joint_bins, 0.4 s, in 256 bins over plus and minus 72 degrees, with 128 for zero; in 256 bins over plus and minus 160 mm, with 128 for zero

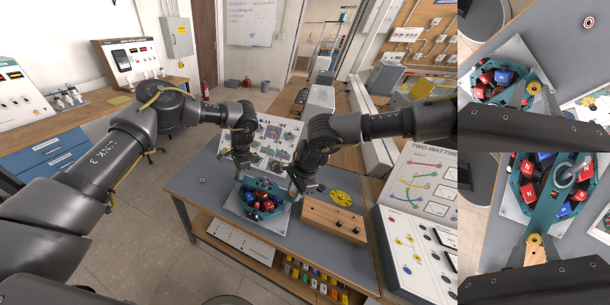R joints 112 16 -127 104 -56 14 -116, 519 -161 133, 0 0 -100, 94 35 0, 32. L joints 102 2 -114 74 -70 18 100, 583 58 129, 0 0 -100, 89 46 0, 32. Torso joints 726. Base. Camera 134 16 631, 75 15 -65, 19 -98 0

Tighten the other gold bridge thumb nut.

128 128 128 128 128 128 84 0 126 128 132 126 124 125 205 1 128 128 128 128
